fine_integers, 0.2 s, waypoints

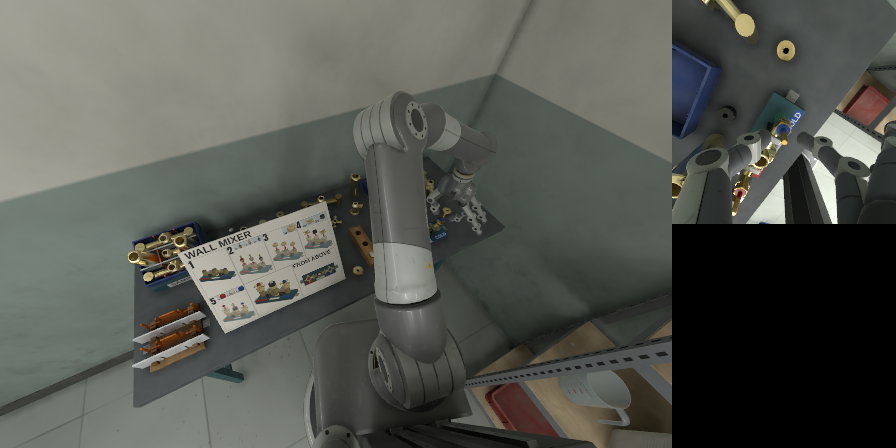R 521 -318 122, -4 -4 -100, -67 -74 5, 34, tips 0 -30 176, 30 125 157, 0 28 178, -30 124 157. Camera 13 148 819, 59 -8 -80, -13 -99 0
52077,-31789,12246,28838,-11112,-302,3417,0,-2974,17567,3034,12475,15690,0,2774,17804,-3034,12433,15707

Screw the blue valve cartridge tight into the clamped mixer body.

52005,-31789,12234,30511,-4735,-129,3449,0,-2978,17535,3034,12438,15757,0,2784,17797,-3034,12512,15731
